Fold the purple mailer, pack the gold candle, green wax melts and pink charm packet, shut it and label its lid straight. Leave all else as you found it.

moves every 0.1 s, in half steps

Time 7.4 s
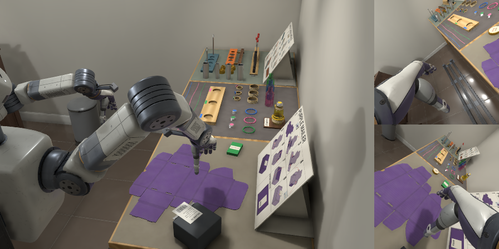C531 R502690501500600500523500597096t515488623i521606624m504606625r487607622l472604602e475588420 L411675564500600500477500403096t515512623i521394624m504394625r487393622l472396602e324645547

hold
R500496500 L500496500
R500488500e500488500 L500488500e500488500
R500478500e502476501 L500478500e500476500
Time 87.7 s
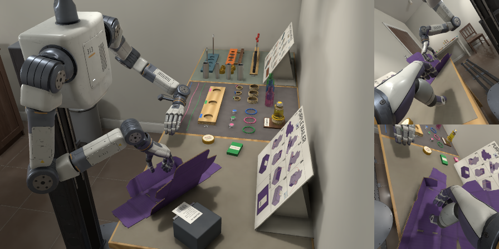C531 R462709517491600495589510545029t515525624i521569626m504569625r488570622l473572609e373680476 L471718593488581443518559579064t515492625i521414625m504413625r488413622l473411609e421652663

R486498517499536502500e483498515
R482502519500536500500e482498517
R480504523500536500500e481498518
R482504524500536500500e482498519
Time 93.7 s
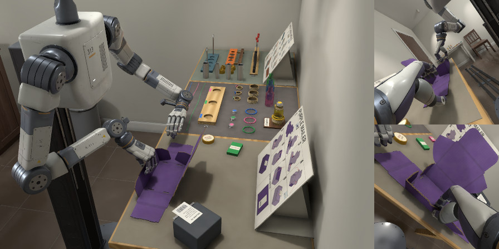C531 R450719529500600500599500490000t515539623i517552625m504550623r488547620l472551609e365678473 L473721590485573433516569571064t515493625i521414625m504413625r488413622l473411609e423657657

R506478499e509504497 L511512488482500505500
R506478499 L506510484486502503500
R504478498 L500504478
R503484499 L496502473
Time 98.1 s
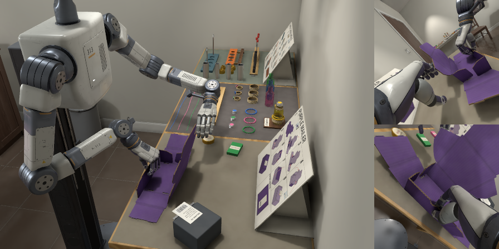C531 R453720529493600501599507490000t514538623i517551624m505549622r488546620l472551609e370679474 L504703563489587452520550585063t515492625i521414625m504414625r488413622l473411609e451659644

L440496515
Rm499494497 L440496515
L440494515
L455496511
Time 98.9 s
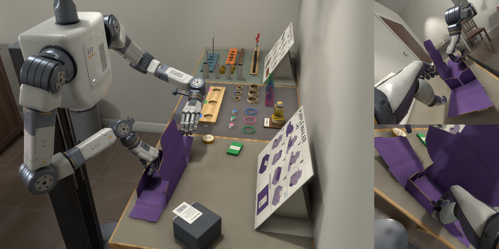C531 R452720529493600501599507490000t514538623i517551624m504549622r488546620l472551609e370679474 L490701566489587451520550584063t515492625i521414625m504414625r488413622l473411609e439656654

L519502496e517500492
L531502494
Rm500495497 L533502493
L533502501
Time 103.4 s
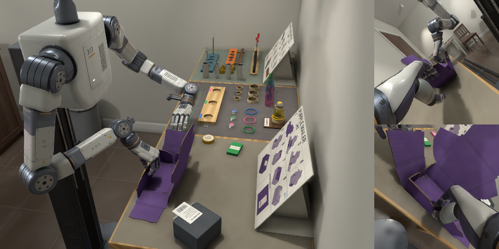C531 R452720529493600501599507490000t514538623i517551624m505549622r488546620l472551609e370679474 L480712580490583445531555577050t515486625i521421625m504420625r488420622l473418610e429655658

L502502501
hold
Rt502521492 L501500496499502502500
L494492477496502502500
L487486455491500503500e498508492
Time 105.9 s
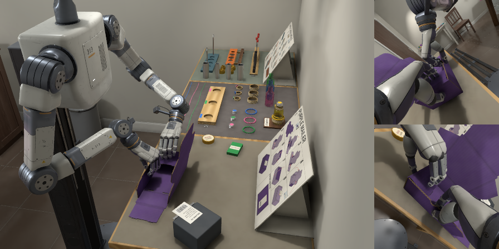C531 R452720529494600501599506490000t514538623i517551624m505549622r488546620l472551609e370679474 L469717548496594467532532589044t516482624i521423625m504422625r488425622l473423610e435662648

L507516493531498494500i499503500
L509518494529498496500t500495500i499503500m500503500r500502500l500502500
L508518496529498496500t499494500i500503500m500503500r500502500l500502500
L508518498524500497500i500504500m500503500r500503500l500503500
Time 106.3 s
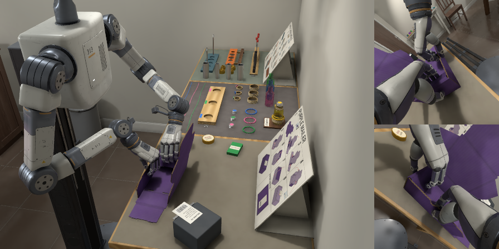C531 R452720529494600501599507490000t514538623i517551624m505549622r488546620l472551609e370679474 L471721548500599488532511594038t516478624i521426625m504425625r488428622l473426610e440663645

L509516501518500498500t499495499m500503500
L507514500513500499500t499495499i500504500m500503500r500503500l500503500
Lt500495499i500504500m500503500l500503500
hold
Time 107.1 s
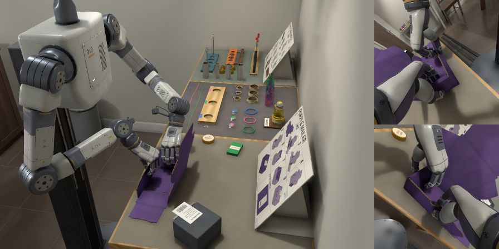C531 R452720529494600501599506490000t514538623i517551624m505549622r488546620l472551609e370679474 L471722549501600496532504595031t515475624i521429625m504429624r488431621l473430610e443664643

Lt500490498i499506499m500504499l500501500
Rt500512495i502489495m500498499 Lt500488497
Rt500502500i501498500m500499500r500499500 Lt500488497i499507499m500505499
Rt500498500i500502500m500502500r500502500l500502500 Lt500487497i500507499
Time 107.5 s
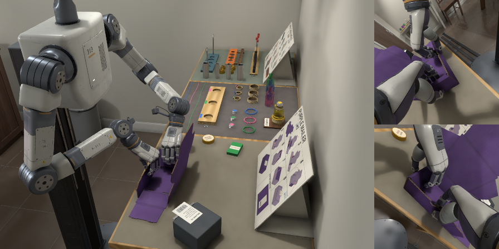C531 R452720529494600501599507490000t514537624i517551624m505549622r488546620l472551609e370679474 L471722549501600496532504595029t515474624i521430625m504429624r488431621l473431610e443664643

Rt500497500i499504500m500504500r500504500l500504500 Lt500486497i500508499m500505499r500502500
Rt500493500i498510500m500508501r499513501l500511500 Lt500485496i500509498m500506499l500501500
Rt500479500i499521501m500519503r499523502l499522501 Lt500484496
Rt501464499i500527501m500530503r499535502l501526502 Lt501483495i500510497m500507498r500503499l500502500
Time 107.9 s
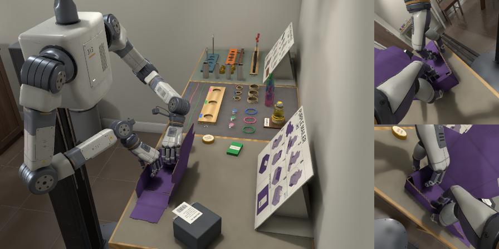C531 R452722529493600501599507490026t514523624i516565625m504564625r487563621l471567610e370679474 L472722549501600496532504595027t515473623i521431625m504430625r488432621l472432610e443664643

Rt501467499i501529502m500533502r500536501l500532498 Lt501482495i499511498
Rt500482499i501523500l501520497 Lt501481495m501507498r500503499
Rt501495500i502514499m500512500r501513499l501511497 Lt501480494i499511497m501507498
Rt500501501i502507499m500505500l500506498 Lt501479494i500512497m501508498
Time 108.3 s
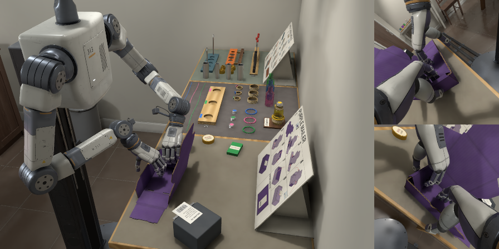C531 R452721529493600501599507490078t515498624i518591626m504592626r487593622l472592608e370679474 L472722549501600496532504595026t515472623i521431625m504431625r488433621l472433610e443664643

Ri503503500l500503499 Lt501480494m500507498
Rl500502499 Lt501482495i500510498
Ri502500500 Lt500483496m500506498
R500492500 Lt500485496i499509498
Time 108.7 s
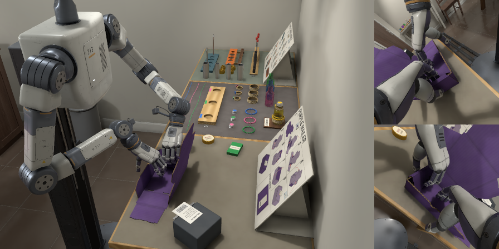C531 R452721529493600501599507490080t515499625i521594626m504594626r488595621l473594608e370679474 L472722549501600496532504595026t515472624i521431625m504431625r488433621l472433610e443664643

R496470502 Lt500486496i499508498r500501500
R493450500503500499500 Lt500487497i500507498m500505498
R491442492506502499500e494498491 Lt500488497
R491450474512504496500 Lt500489497
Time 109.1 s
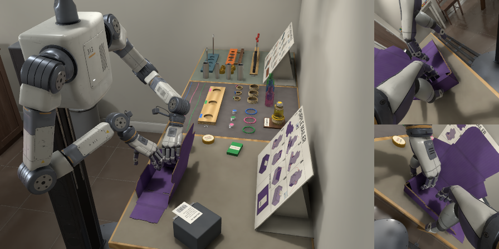C531 R451711528494600504599506490080t515499625i521594625m504594626r488595621l473593608e369679474 L472722549501600496532504595026t515472624i521431625m504431625r488433621l472433610e443664643

R493470450522506493500 Li500507498
R493486431531508489500
R492492425537510488500 Lt500487496
R495496427537510488500 Lt500485496i499508498
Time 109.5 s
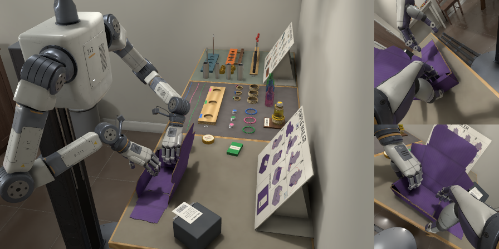C531 R449708515503596526599502484080t515499625i521594625m504594626r488595621l473593608e359671457 L472722549501600496532504595026t515472624i521431625m504431625r488433621l472433610e443664643

R504504428537508491500 Lt500484496
R512510431537508491500 Li499509498m500506498r500502500
R520516434537506491500
R527520438536504493500
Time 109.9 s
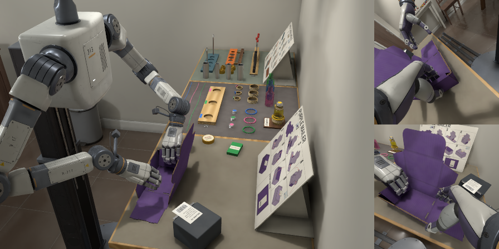C531 R452710501510585551598500480080t515499625i521594625m504594626r488595621l473593608e354657438 L472722549501600496532504595025t515472624i521431625m504431625r488433621l472433610e443664643

R531522439538504494500
R528520447533504493500 Lt500486496i500508498r500502499
R517510468
Lt500487496i500507498m500505498
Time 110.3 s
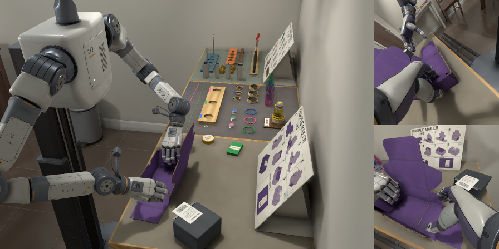C531 R457712493514574565598501478080t515499625i521594625m504594626r488595621l473593608e359649427 L472722549501600496532504595025t515472624i521432625m504432624r487434621l472433610e443664643

hold
hold
hold
Lt501485496i500509498m501506498
Rt500497500i500504499m500502499
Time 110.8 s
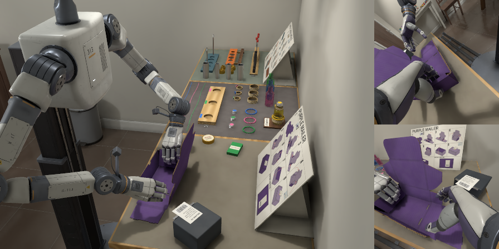C531 R457712493514575565598500478080t515499625i521594625m504594626r488595621l473593608e359649427 L472723549501600496532504595025t515472623i521432625m504432624r487433621l472433610e443664643

Rt500487498i500516495m500510497r500505499l499504498
Rt500475491i500525489m500520493r500516495l498512494
Rt499471485i500525487m500529487r500523492l498521488
Rt500478485i500521487m500526486r500529485l497526481
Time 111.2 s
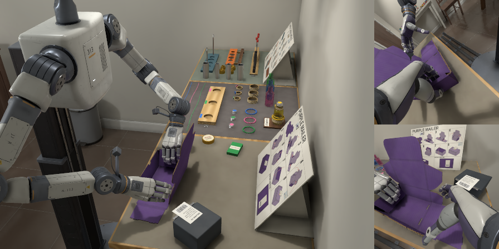C531 R457712493514575565598500478096t515472614i521620614m504618616r488614616l471607601e359649427 L472723549501600496532504595025t515471623i521432625m504432624r487433621l472433610e443664643

Rt499488489i500513491r500521488l498522480
Rt498495495m500508494
Ri500502498r500504496
R500502500t501499499l499503496
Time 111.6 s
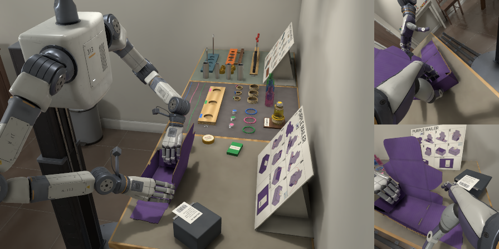C531 R457712493514575565598500478096t513464607i521630607m504630608r488630605l470622587e359649427 L472723549501600496532504595025t515471623i521432625m504432624r487433621l472433610e443664643

R507510504r500501499l499503496
R514520512500498500500
R513524516
R508524517
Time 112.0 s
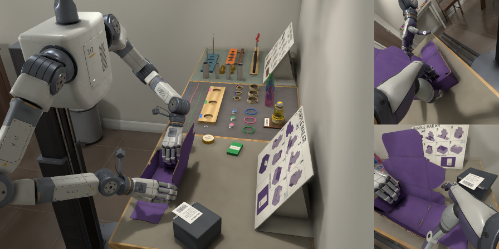C531 R459716496514574565598500479096t515464606i521630607m504630608r488631604l470623586e361652429 L472723549501600496532504595025t515471623i521432625m504432624r487433621l472433610e443664643

R504524519
R504522519
R501516513
Lt500486496
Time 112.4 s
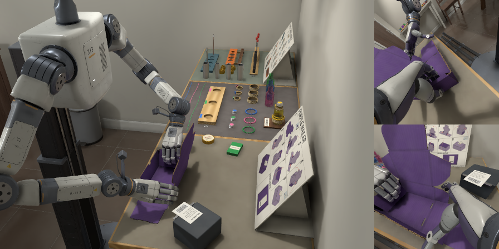C531 R459720499514575565598500479096t515464606i521630607m504630608r488631604l470623586e362657433 L472723549501600496532504595025t515471623i521432625m504432624r487433621l472433610e443664643

hold
hold
Rt500506506i500490508m500490508r500490508l502495506 L497498498492500502500t500492498i500505499m500503499r500501500
Rt500512509i500488510m500488510r500488510 L494494498486500503500t500499500i500501500m500501500r500501500
R500500500500498500500t500512509i500488510m500488510r500488510l501495506 L494490498483500503500t500502500i500498500m500498500r500498500l500498500
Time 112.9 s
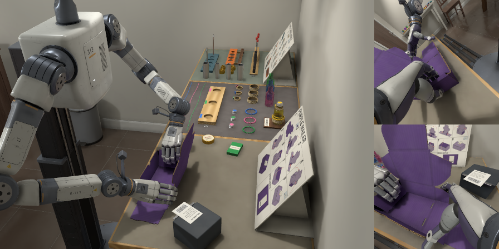C531 R459720499514575565598500479096t515467610i521623613m504623614r488624610l472618591e362657433 L471722548500600491531508595025t515472624i521431625m504432624r487434621l472433610e442663644

R497500501t500505504i500501499m500502498r500497502l500499501 L494488498482498502500t500503500i500496500m500496500r500496500l500496500
Rt500499499i500502497r500501499 L494488498482498502500i500497500
Rt500501500i500498500m500500499r500498502l500497503 L494490498484500502500
R501502503t500505503i500495503r500496503l500496504 L497492498490500501500
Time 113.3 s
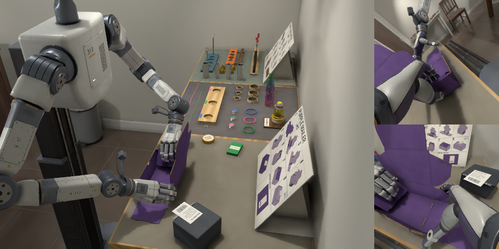C531 R459720499513575565598501480096t515470613i521622613m504624613r488620613l472617592e362656432 L470720548499598480530520593035t515478624i521427625m504428624r487430621l472430610e439663647

R499500502 Lt500496499
hold
Rt501504502m500499501r500498501l500498501 Lt500494499
Rt501505502i500498501m500499501
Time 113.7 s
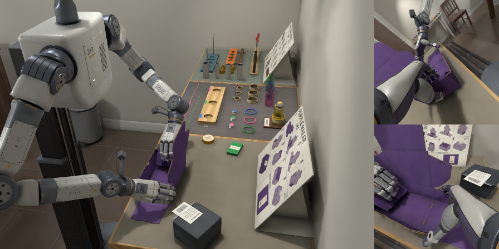C531 R459720499513575565598500480096t514474615i521618616m504619617r488616616l472612596e362656432 L470719547498597477530522593036t515478624i521427625m504428624r487430621l472429610e438662647

Rt501506502i500497502m500498501r500498501l500499501 Lt500493499
Rt501506503i499495503m500497502r500498501l500499501 Li500502500
Rt502506503i499494503m500497502r500498502l500498502 Lt500493498i500502499
Rt502507503i500494503m500496502r500498502 Lt500492498
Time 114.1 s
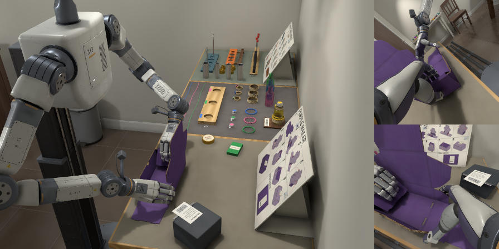C531 R459720499513575565598500480096t514479617i521615618m504616619r488613618l472611598e362656432 L470719547498597477530522593035t515477624i521427625m504428624r487430621l472429610e438662647

Rt502509504i500494503m500496502r500497502l500498502 Li500502499
Rt501509504i500494503m500496502l500498502
Rt501508503i500493503r500497501l500498502 L501500498t500492499
Rt501503501i500496502l500498501
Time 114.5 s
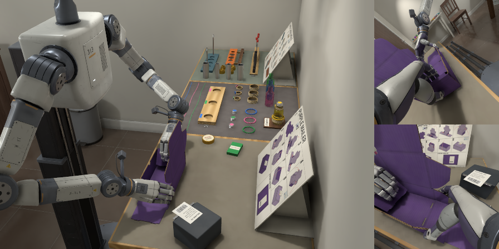C531 R459720499513575565598500480096t514485620i521612620m504612621r488611620l472608600e362656432 L470719547498597477530522593034t515477623i521427625m504428624r487430621l472429610e438662647

Rt501500500m500499501r500497501l500498502 Lt500491499i500503500
Rt500497499m500500501r500498501 Lt500496500i500500501m500501501r500501500l500503500
Rt500497498i501498501 L499504494508498498500t500501501i500499501m500503501r500504500l500505500
Rt500496499i501499501m500501500 L501510488521496497500t500502500i500498500l500505500
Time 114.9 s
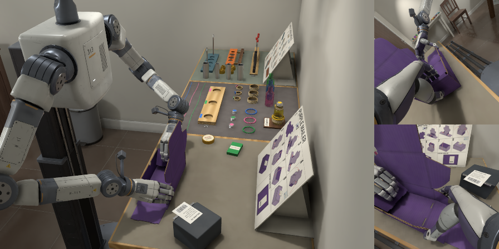C531 R459720499514575565598500480096t514484620i521611621m504611622r488608621l472604602e362656432 L470720547499598479530520593035t515478624i521427626m504428625r487431621l472432610e439663646

Rt501497499 L502516489526496498500t500497500i500502500m500499500l500499500
L508516496523496498500t501481495i499509498m500501499
R500502500i500499500 L507516500517498499500t502468491i499515497m500504499r500502500
Rm500501500 L508516503514500500500t503465487i499517495m500508497r500503499
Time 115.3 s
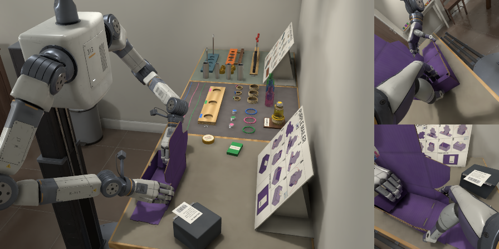C531 R459720499513575565598500480096t515480619i521612621m504612622r488608621l472604602e362656433 L471723547501600495528504596024t516471623i521433624m504430625r487433621l472431610e442664642

L507512504t502474490r501505499
L505508503501500503500t502482493i500513496m500507498r500503499l500503500
Rt500499500 L502508504496500502500t501487496i500512497m500505500l500504500
L503510507494500501500t501486495i500514496m500505500r500502500l500504500
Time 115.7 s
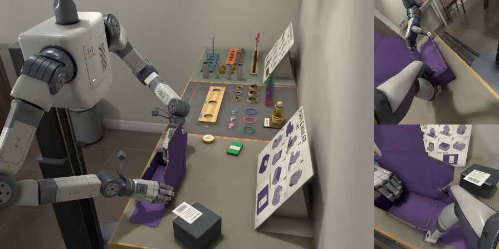C531 R459720499513574565598500479096t515480618i520614620m504613622r488608621l472604602e362656432 L472724548499600498528502596004t517458619i521439623m504437622r488437620l472432610e443664641

L503512509494500501500t501485494i499515495m500505499l500504499
Ri501498501 L505516511494500501500t500484494i499516494m500507498r501503499l500503499
Rt500501500 L505516511494500501500i499517494r500504499l500503500
L505514511496500502500l501502500
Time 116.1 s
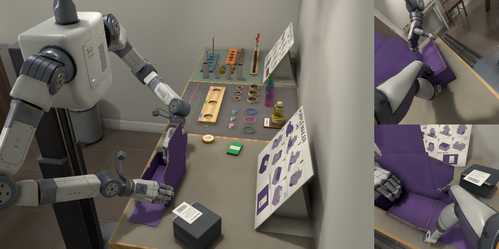C531 R459720499514574565598500479096t515479618i520614619m504613622r488608621l472604602e362656432 L472724548498600492528508596003t517457620i521439624m504438624r488437621l472436609e442664643

L505514511496500502500t500485494i499518493m501508497r500504499
L505516511496498502500r501505499l501503499
L505514511496498502500
hold
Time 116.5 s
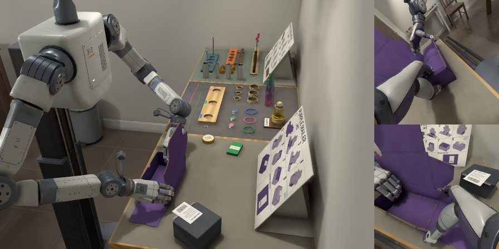C531 R459720499514574565598500479096t515479618i521614619m504613622r488608621l472604602e362656433 L472724548496599488528512595003t517457620i520439624m504438624r488438621l472437609e441664643

Lt500486494r500505498
hold
hold
R499496490i500499501l500501500 Lt500487495m500509496
R497488472t500499500i500501500
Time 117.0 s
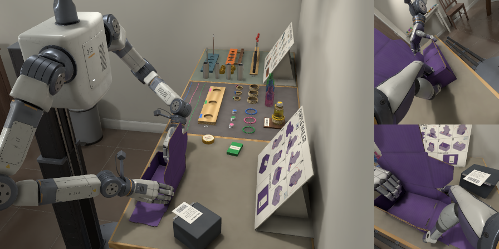C531 R458720498513574565598500480096t515479618i521614619m504613622r488608621l472604602e362656432 L472724548496599488528513595003t517457620i520439624m504438624r488438621l472437609e441664643

R494478451t500497499i500503498m500503498r500503498l500502499
R489472437t501497498
R472470452492500502500t499498498i500502498l500502499
R451466480481498504500t500500499m500503498r500508496l501506496e453456491 Lt499486495i500516494l500501500
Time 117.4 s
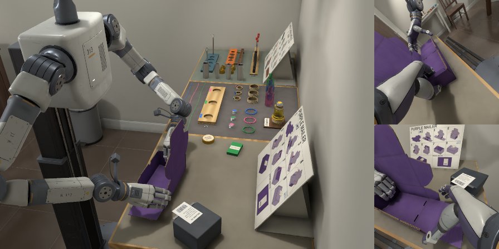C531 R455714487513576564598500480096t515476617i521617618m504616620r488610619l472606601e360645423 L472724549496599488528513595003t516458621i520440624m504439623r488439620l472438609e441664644

R442468519469498506500m500502499r500507496e440486522 L501512503507504497500
R446472548464498507500e438522553 L498508496513510494500
R462482575463500509500l499504497e450564587 L496506492516514494500t499484493i499516494m500509496l501501500
R478490594462502511500l499504497e474594615 L494502491516516494500
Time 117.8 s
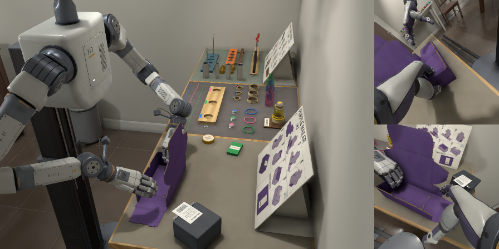C531 R443709495508590543598501481096t515477616i521617617m504618619r488617615l473611598e348648434 L472724548499600495534505594003t516459622i521440624m504440623r488440620l472439609e444664641

R487492607462502511500 L496502492512512496500
R490492609463502509500
R489494610463500509500l500501499 L497504501t499481493i499516494r500500501
R489496610463500512500e521560660
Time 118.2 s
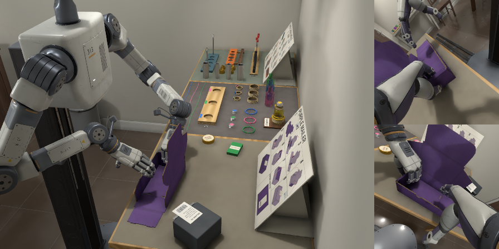C531 R440708517502598517598502479096t515477616i521617617m504618619r488617615l472614595e347668466 L471724547501600500539499592003t516460622i521441624m503442623r488442620l473439609e446664639

R497496606470502509500e527542640
R505500597479502503500 Lt499480491i500517493m501508496r500501500
R511506589489500498500
R512510583496500495500
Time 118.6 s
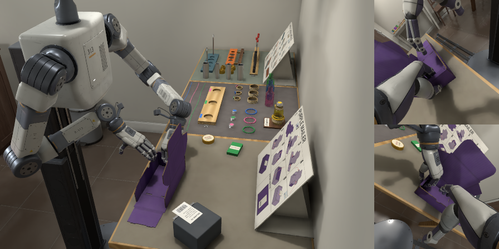C531 R441708536498600501597502477096t515477616i521617617m504618619r488617615l472613596e353674492 L471724547501600500539499592003t516459623i520441624m504442623r488442620l473439609e446664639

R510508557
R506504523
hold
Lt499480492m501509496r500502500
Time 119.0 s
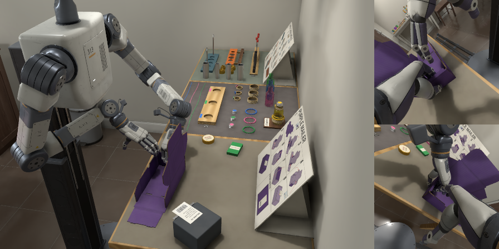C531 R443709545500600500597500477096t515477616i521617617m504618619r488617615l472613596e355675498 L471724547501600500539499592003t516460622i521441624m504442623r488442620l473439609e446664639

hold
hold
Rt501500501
Rt524516506i501506497m500504499r500501500
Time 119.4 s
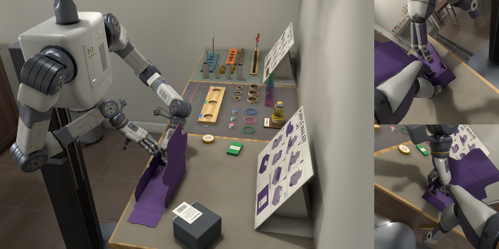C531 R443709545500600500597500477096t516477617i521617617m504618619r488617615l472614596e355675498 L471724547501600500539499592003t516460623i521441624m504442623r488443621l473439609e446664639

Rt553546500i503514492m500512497r499507497l498502498
Rt562577482i504518487m500527490r497517491l494506495
Rt536594462i505519484m500528487r496520488l491507493 Lt499479491m500509495r500502499
Rt493586457m500522486r496518487l490508491
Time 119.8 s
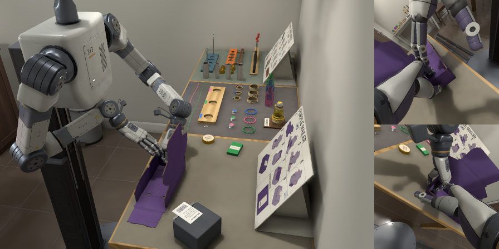C531 R442709545499600500597501477060t584563595i524631609m504647608r484636605l466618592e355674498 L471723547500600500539500592003t516460623i521441624m504442623r488443621l473439609e447664639

Rt478554471i503513488r497511491
Rt484522487i502504497m500502498r499504497l496502497
Rt493504501i502501499m501487510r500496503l498503497
R507496500499498497500t492494510i502495504m501439522r502466520l500488509
